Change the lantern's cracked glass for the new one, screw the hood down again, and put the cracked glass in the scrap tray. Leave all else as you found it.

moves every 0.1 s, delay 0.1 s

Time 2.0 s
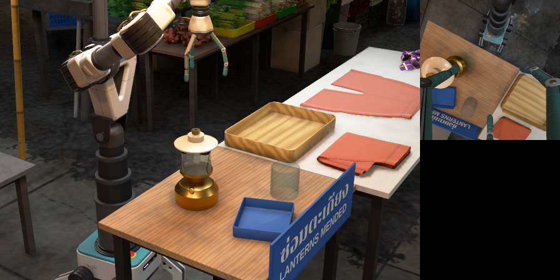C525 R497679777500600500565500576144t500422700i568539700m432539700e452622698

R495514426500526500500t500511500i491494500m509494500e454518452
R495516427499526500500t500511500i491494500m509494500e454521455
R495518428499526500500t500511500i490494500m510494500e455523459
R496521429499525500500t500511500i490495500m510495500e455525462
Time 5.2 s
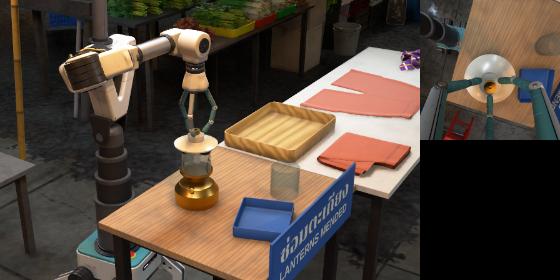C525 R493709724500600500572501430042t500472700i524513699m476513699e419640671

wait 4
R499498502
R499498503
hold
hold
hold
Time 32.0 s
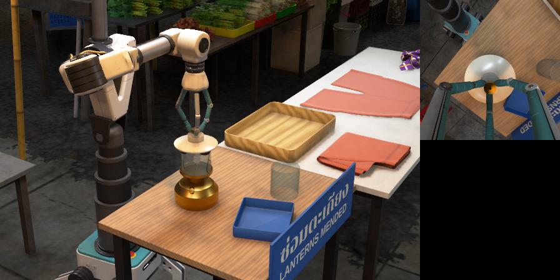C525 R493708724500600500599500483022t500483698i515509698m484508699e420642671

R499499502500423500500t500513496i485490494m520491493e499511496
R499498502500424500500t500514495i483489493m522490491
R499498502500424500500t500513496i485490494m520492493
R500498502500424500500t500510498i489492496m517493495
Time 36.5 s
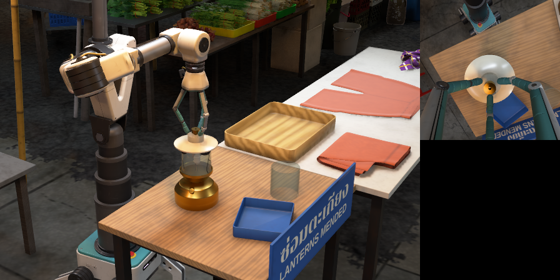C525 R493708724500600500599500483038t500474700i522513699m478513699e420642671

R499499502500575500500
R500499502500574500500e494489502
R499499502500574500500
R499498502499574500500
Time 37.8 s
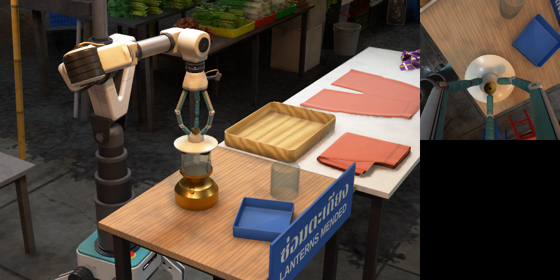C525 R493708724500600500492500400037t500475700i522512699m478513699e418636673

R499499502500499500500t500505500m504498500
Rt500505500i496498500m504498500
Rt500502499
R500499501500495500500t500508498i491494497m509494497e497498500
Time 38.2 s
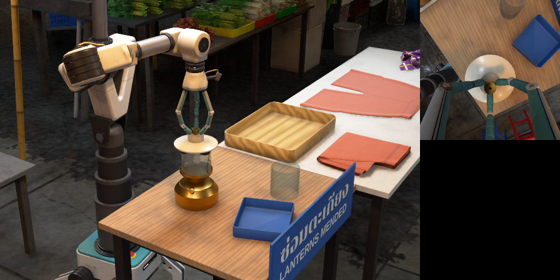C525 R493708724500600500493500400026t500481699i517510699m483510699e418636673

R500499501500476500500t500502499i498499499m502499499
R500498502500454500500t500508498i490494497m510494497
R499499502500437500500t500514496i483490494m518491494
R499499501500429499500t500512497i486490495m516492495e500514495
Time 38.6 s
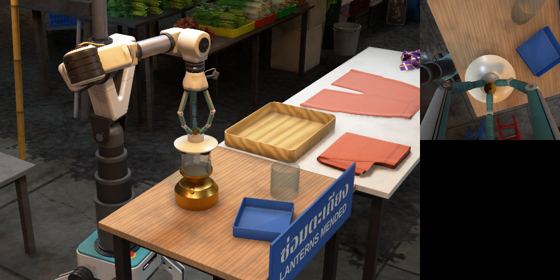C525 R493708724500600500530501405022t500483699i515510699m484508699e419637672

R499498501500426499500m516493494
R500498501500424499500t500510497i489491496m515494495
R500499501500424500500t500509497i490492496m514495496
R500499501500424500500t500508497i491492496m512496496e502512497
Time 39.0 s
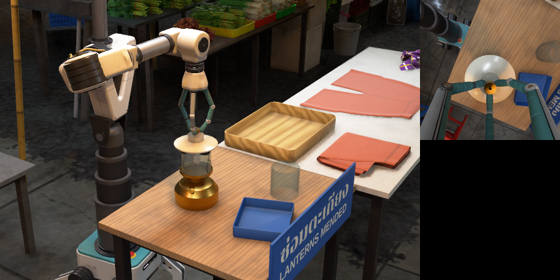C525 R493708724500600500590500457022t500483699i515509699m484508699e419641671

R500499502500424500500
R500499502500424500500
R500498502500424500500t500513496i486491494m517493494
R500498502500424500500t500515495i483489493m520491492e502513497
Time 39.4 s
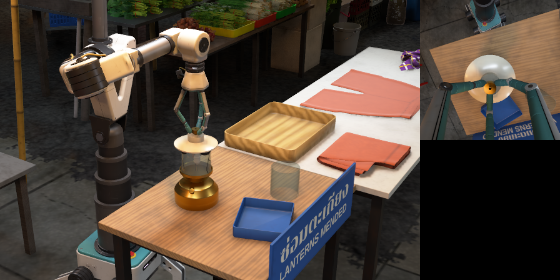C525 R493708724500600500593500537022t500483698i515509699m484508699e420645670

R500498502500423500500t500513496i485490494m518493494
R500498502500423500500t500515495i483488493m520492493e499509497
R500498502500423499500t500511497i487491495m515494495
R499498502500424499500t500513496i485490494m517493494
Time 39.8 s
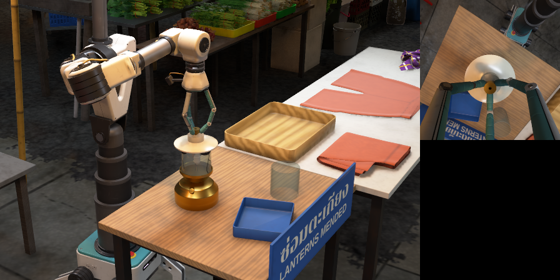C525 R493708724500600500536500593022t500483698i515509699m485509699e421648670

R499498502500424500500t500515495i482489493m519491493
R499498502499424500500t500517494i480488492m521490492e501510498
R500499502499424500500
R499498502500424500500i480487492
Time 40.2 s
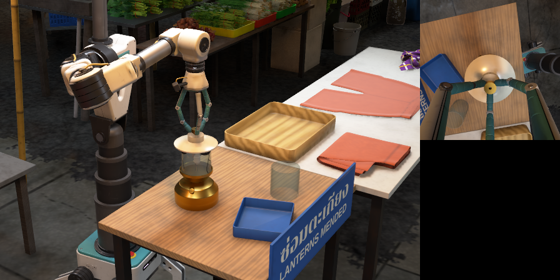C525 R493708724500600500456500590021t500483698i515509699m485509699e423651669

R499498502500424500500m522490492e500510498
R499498502500424500500
R499498502500423500500
R499499502500423500500
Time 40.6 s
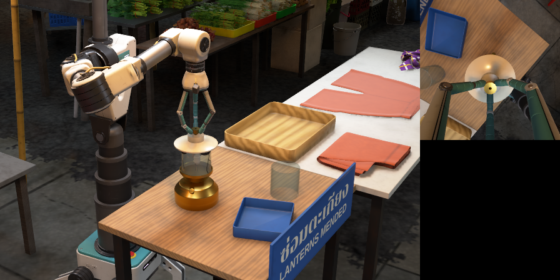C525 R493708724500600500404500528021t500483698i515509699m485509699e424654669

R499499502500424500500e500513497
R499498502500428500500
R499497502500447500500
R499496501500469500500
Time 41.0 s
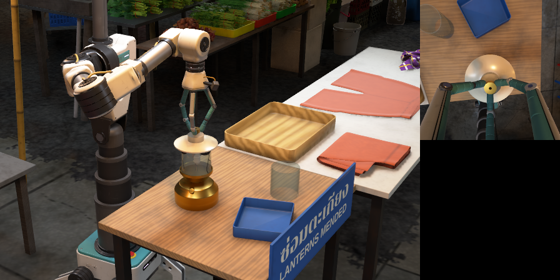C525 R493708724500600500412500453021t500484698i516508699m486510699e425658669

hold
Ri478488491m520488492
hold
hold
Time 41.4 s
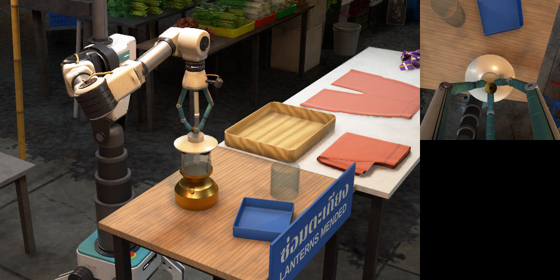C525 R493707724500600500418500443021t500484698i516509699m486510699e425658669

hold
R499493502t500514496i480489492m519488493
R500488502i481490492m517489493
R500482506
R500479513t500513496i482490493m517490493
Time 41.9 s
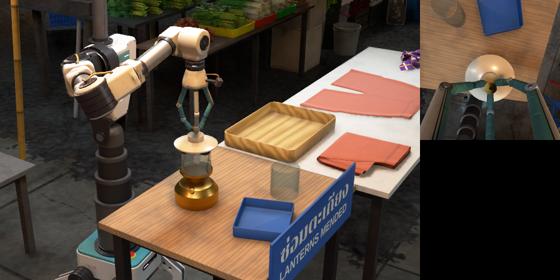C525 R493706724500600500418500443021t500484698i516509699m485509699e426657669

R502480527t500512496e514484508
R503485542i483491494m516490494
R504496557
R505508566
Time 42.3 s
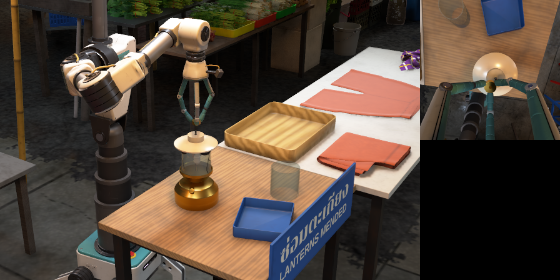C525 R494700732500600500417500443022t500484698i516509699m485509699e433652673

R505521569t500507498i489494496m511494496e543499523
R505532566e543505524
R504543560
R503551553
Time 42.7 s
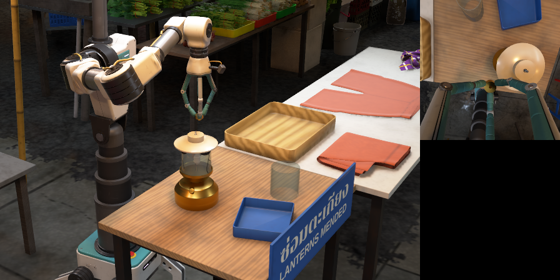C525 R497707753500600499418499443022t500483698i516509699m485509699e448652681

R502558546
R502563539
R501567532t500508498i487494496m512493496e521538513
R501569527t500510498i486493495m513492495
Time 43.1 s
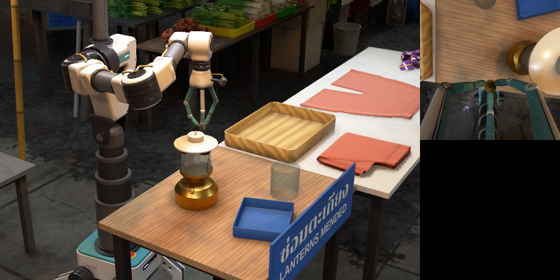C525 R498726767499600500418499443022t500483698i516509699m485509699e458662687

R500571521t500511497i484492494m515491494
R499572516i483491494m516490494
R499571511
R499568508
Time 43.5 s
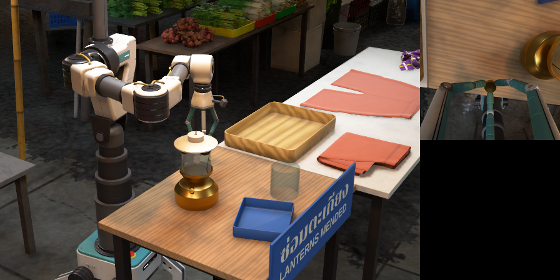C525 R498748773499600500418499443022t500483699i515509699m485509699e462676690

R499558505t500512496i484491494m516491494
R499547503
R500533502
R499522501t500507498i489494496m511494496
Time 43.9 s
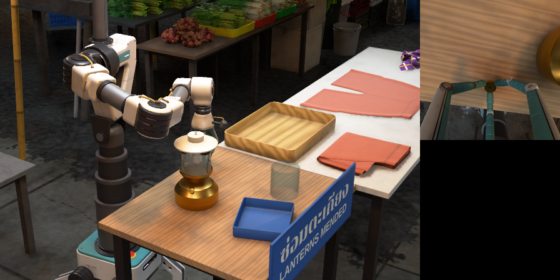C525 R498767775499600500418499443022t500484698i515509699m485509699e462687692

R500512501
hold
R499505501500500500500t500509498i487493496m513493496
Rt500510497i486491495m515492495
